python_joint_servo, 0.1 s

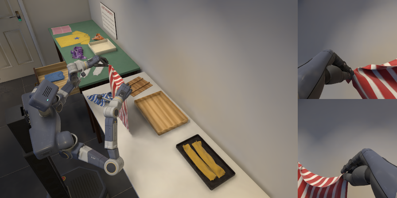R joints 48 90 -38 101 77 -47 45, 519 -98 1321, 48 77 -43, 64 3 76, 0, tips 14 41 125, 23 49 125, 4 48 126, -13 47 122, -28 49 110. L joints 42 96 -29 109 40 -86 38, 519 196 1321, 82 -5 -58, -58 3 -82, 0, tips 14 -43 125, 23 -47 125, 3 -55 127, -13 -47 122, -27 -48 109. Torso joints 484. Base. Camera 107 -1101 2159, 38 64 -66, 86 -51 0
right.servo_j([0.843, 1.565, -0.656, 1.758, 1.339, -0.825, 0.783])
right.gripper.move(0.000)
right.move_thumb(0.014, 0.041, 0.125)
right.move_index(0.023, 0.049, 0.125)
right.move_middle(0.004, 0.048, 0.126)
right.move_ring(-0.013, 0.047, 0.122)
right.move_little(-0.028, 0.049, 0.110)
left.servo_j([0.741, 1.678, -0.507, 1.895, 0.705, -1.497, 0.662])
left.gripper.move(0.000)
left.move_thumb(0.014, -0.043, 0.125)
left.move_index(0.023, -0.047, 0.125)
left.move_middle(0.003, -0.055, 0.127)
left.move_ring(-0.013, -0.047, 0.122)
left.move_little(-0.027, -0.048, 0.109)
torso.move(0.484)
base.move(0.000, 0.000, 0.000)

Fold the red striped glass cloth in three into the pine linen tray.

right.move_thumb(0.016, 0.060, 0.117)
right.move_index(0.020, 0.040, 0.121)
right.move_middle(0.004, 0.042, 0.123)
left.move_thumb(0.017, -0.065, 0.118)
left.move_index(0.020, -0.037, 0.121)
left.move_middle(0.004, -0.045, 0.122)
